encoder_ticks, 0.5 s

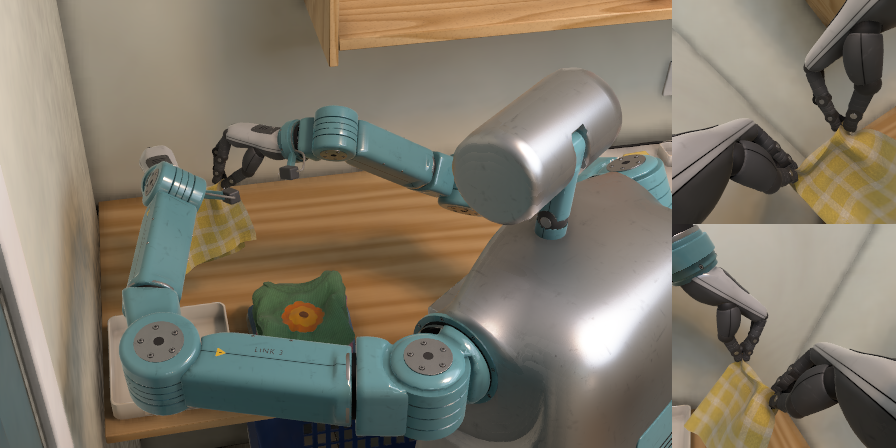R joints 68 4 -48 93 14 -77 55, 614 45 282, 38 32 -87, 91 6 42, 0, tips 16 38 125, 22 52 126, 8 52 125. L joints 96 42 -82 92 57 -43 38, 655 139 283, 37 -18 -91, -83 39 -41, 0, tips 16 -40 124, 22 -50 126, 5 -41 120. Torso joints 330. Base. Camera -355 862 1234, 51 -57 -64, -74 -67 1
2817,2097,1507,3109,2205,1172,2675,0,16,38,125,22,52,126,8,52,125,3138,2524,1110,3092,2702,1557,2475,0,16,-40,124,22,-50,126,5,-41,120,330,0,0,2048

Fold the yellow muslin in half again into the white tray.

2835,2026,1439,2923,2088,1301,2830,0,20,74,107,18,27,113,5,40,119,3109,2463,1084,2899,2717,1672,2408,0,19,-72,107,18,-25,113,5,-39,119,330,0,0,2048
